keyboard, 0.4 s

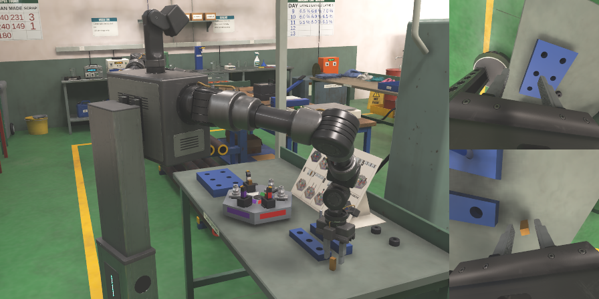R 328 708 1235, 1 100 0, 72 -1 -70, 40. L -171 519 2036, 0 100 0, 91 0 41, 58. Base. Camera 751, -1 27 96, 100 2 0

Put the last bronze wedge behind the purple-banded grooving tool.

R> a1 f1
